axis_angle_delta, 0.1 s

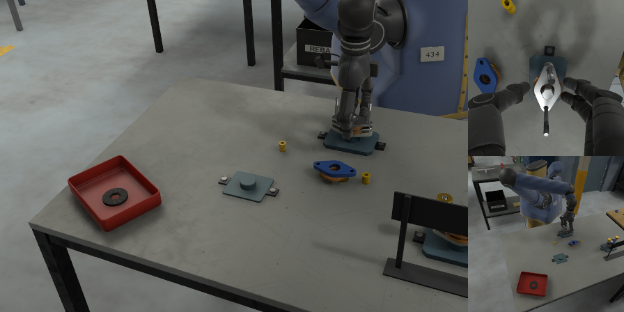R 469 -410 61, 0 1 -100, -81 58 0, 60, tips 0 -42 176, 15 41 177, -15 40 177. Base. Camera 1473 -818 773, -80 10 -59, 19 98 -8

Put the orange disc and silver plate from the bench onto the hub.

position: 0.0 -0.1 0.5; gripper: 7.5; thumb: 0.0 -0.7 -0.1; index: 0.0 0.6 -0.1; middle: 0.0 0.7 -0.1
base: 0.0 0.0 0.0
